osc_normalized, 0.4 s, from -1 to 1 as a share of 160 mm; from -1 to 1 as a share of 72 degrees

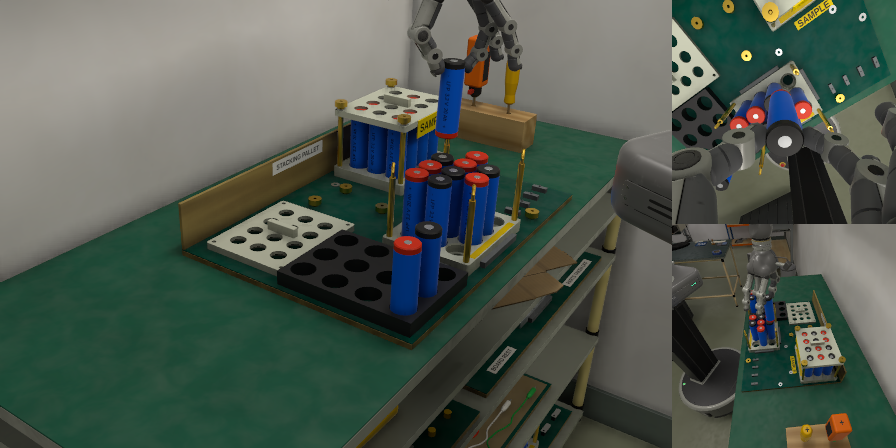R 570 73 298, -1 -3 -100, -19 -98 3, 30, tips 0 -27 175, 30 95 176, 0 26 177, -30 94 176. Base. Camera -393 843 623, 77 -45 -45, -50 -87 2

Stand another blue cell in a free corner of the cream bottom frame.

[0.007, -0.088, -0.089, 0.001, -0.002, -0.116, 0.79, 0.000, 0.000, 0.000, 0.000, 0.000, 0.000, 0.000, 0.000, 0.000, 0.000, 0.000, 0.000, 0.000, 0.000, 0.000]
